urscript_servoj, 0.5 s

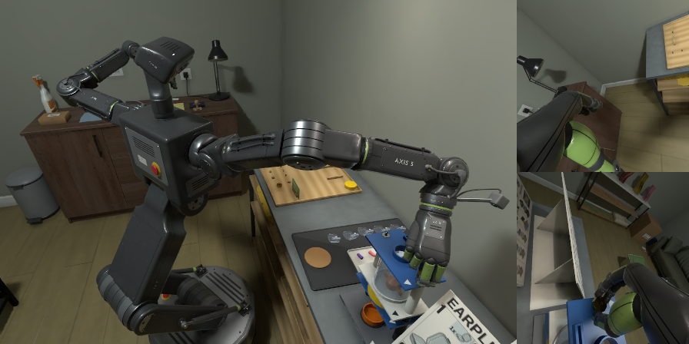R joints 7 119 -47 62 102 -92 117, 120 -770 274, 0 3 -100, -95 -31 -1, 17, tips 14 30 124, 24 63 125, 6 62 125, -10 42 56, -22 42 51. L joints 62 115 -35 112 109 -75 7, 312 482 386, 0 0 -100, -100 0 0, 96, tips 15 12 123, 21 -106 124, 4 -106 125, -13 -107 122, -28 -104 102. Torso joints 395. Base. Camera -415 -793 815, 61 57 -55, 67 -74 -3
servoj([0.1255, 2.0727, -0.8184, 1.0779, 1.7867, -1.6096, 2.0341]) # right
rq_move(209) # right
set_thumb([0.014, 0.030, 0.124]) # right
set_index([0.024, 0.063, 0.125]) # right
set_middle([0.006, 0.062, 0.125]) # right
set_ring([-0.010, 0.042, 0.056]) # right
set_little([-0.022, 0.042, 0.051]) # right
servoj([1.0788, 2.0078, -0.6128, 1.9509, 1.8965, -1.3046, 0.1148]) # left
rq_move(0) # left
set_thumb([0.015, 0.012, 0.123]) # left
set_index([0.021, -0.106, 0.124]) # left
set_middle([0.004, -0.106, 0.125]) # left
set_ring([-0.013, -0.107, 0.122]) # left
set_little([-0.028, -0.104, 0.102]) # left
set_torso([0.395])
set_base([0.000, 0.000, 0.0000])

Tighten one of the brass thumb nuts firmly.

servoj([0.2999, 2.1643, -0.9626, 1.2933, 1.6956, -1.4003, 1.8548]) # right
rq_move(169) # right
set_thumb([0.014, 0.022, 0.124]) # right
set_index([0.024, 0.071, 0.125]) # right
set_middle([0.006, 0.071, 0.125]) # right
set_ring([-0.010, 0.041, 0.060]) # right
set_little([-0.021, 0.040, 0.054]) # right
servoj([1.0799, 2.0086, -0.6143, 1.9510, 1.8973, -1.3041, 0.1138]) # left
set_base([0.000, 0.000, -0.0001])
